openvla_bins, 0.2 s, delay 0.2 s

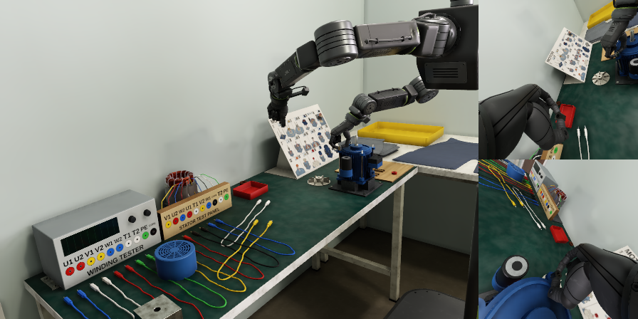R 405 -43 1579, 6 95 30, -100 3 8, 3, tips 15 28 90, 16 49 92, 6 38 52, -9 36 47, -18 35 43. L 151 -115 1373, 8 95 30, 9 29 -95, 4, tips 14 -27 90, 15 -48 92, 5 -38 52, -9 -35 47, -18 -35 42. Base. Camera 627, -8 -95 -29

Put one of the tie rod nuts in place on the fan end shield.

128 128 128 128 128 128 1 128 128 128 128 128 128 128 128 128 128 128 128 128 128 128 128 128 128 128 128 128 0 128 128 128 128 128 128 128 128 128 128 128 128 128 128 128 128 128 128
